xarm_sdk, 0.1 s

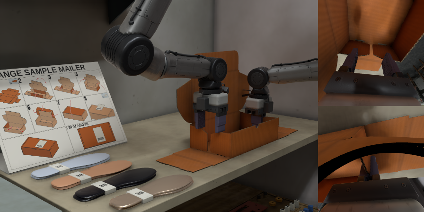R 267 -177 836, 0 0 -100, 25 -97 0, 3. L 199 93 887, 0 0 -100, -97 -25 0, 63. Base. Camera -760 857 1193, 84 -51 -20, -52 -85 -1
right.set_servo_cartesian([267.4, -177.4, 835.5, -179.9, 0.0, 14.5])
right.set_gripper_position(28)
left.set_servo_cartesian([199.3, 92.8, 887.0, 180.0, -0.1, -75.5])
left.set_gripper_position(573)
base.move(0.0, 0.0, 0.0)

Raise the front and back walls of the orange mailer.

right.set_servo_cartesian([266.8, -178.3, 835.1, -179.9, 0.1, 14.5])
right.set_gripper_position(0)
left.set_servo_cartesian([198.2, 93.8, 880.8, 179.9, 0.1, -75.4])
left.set_gripper_position(575)
base.move(0.0, 0.1, 0.0)
